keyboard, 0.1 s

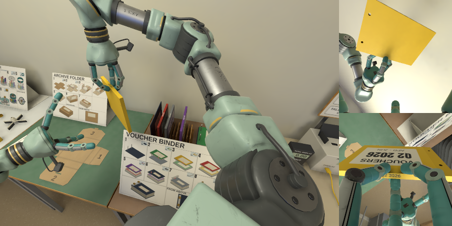R -199 273 462, 0 100 1, 10 1 -99, 18, tips 0 -18 147, 15 9 146, -13 7 147. L -292 361 362, 71 1 70, -35 87 35, 142, tips 0 109 127, 95 -55 129, -95 -55 129. Base. Head -49 40. Camera 724, 0 65 76, 100 0 0

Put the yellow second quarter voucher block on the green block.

R> a10 f5 s8 q2 x15
